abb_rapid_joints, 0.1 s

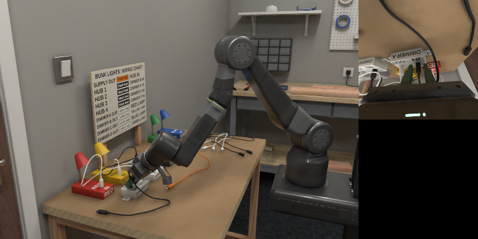R joints -40 53 90 -77 31 117, 627 309 52, 64 -12 -76, 18 98 -1, 27. Torso joints 425. Base. Camera 81 1183 567, 37 -89 -27, -92 -38 -1
MoveAbsJ [-39.9,53.1,90.4,-77.1,31.2,117.2], vmax, fine, tool0;
g_MoveTo 27.1;
Set_torso [425.5];
Set_base [0.0,0.0,0.0];

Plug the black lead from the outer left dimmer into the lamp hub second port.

MoveAbsJ [-40.8,51.4,91.6,-75.8,31.9,116.5], vmax, fine, tool0;
Set_base [0.1,-0.1,0.0];
